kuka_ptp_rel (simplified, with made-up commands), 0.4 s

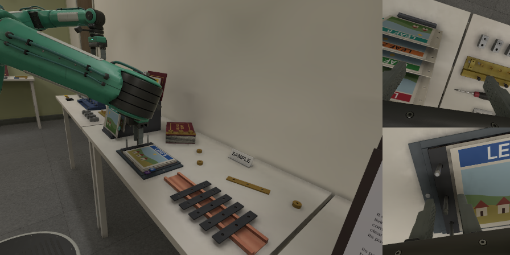R joints 62 43 -83 105 -113 83 68, 535 -191 54, 0 1 -100, -11 -99 -1, 31. L joints 111 44 -99 108 106 -92 62, 544 198 363, 0 0 -100, 0 100 0, 110. Torso joints 692. Base. Camera 97 -930 395, 69 66 -31, 71 -71 6

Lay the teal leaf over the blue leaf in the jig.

R: PTP_REL {A1 1.18, A2 4.75, A3 2.99, A4 5.87, A5 3.06, A6 -7.71, A7 -9.14}
L: PTP_REL {A1 0.04, A2 -0.07, A3 0.03, A4 -0.07, A5 0.06, A6 -0.06, A7 0.01}
